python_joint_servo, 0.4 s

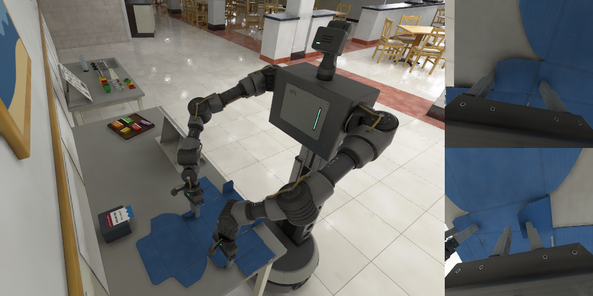R joints 73 16 -108 68 -47 -1 -40, 586 -104 842, 9 28 -96, 4 -96 -28, 31. L joints 72 7 -117 60 -50 -6 -31, 578 117 795, 11 -4 -99, 4 -100 5, 90. Torso joints 858. Base. Camera 866 530 1764, -44 -66 -62, -84 54 3
right.servo_j([1.271, 0.282, -1.885, 1.181, -0.817, -0.015, -0.700])
right.gripper.move(0.031)
left.servo_j([1.252, 0.123, -2.046, 1.043, -0.879, -0.097, -0.548])
left.gripper.move(0.090)
torso.move(0.858)
base.move(0.000, 0.000, 0.000)

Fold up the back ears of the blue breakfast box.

right.servo_j([1.162, 0.312, -1.859, 1.062, -0.651, 0.122, -0.827])
right.gripper.move(0.030)
left.servo_j([1.259, 0.127, -2.041, 1.057, -0.882, -0.098, -0.543])
left.gripper.move(0.091)
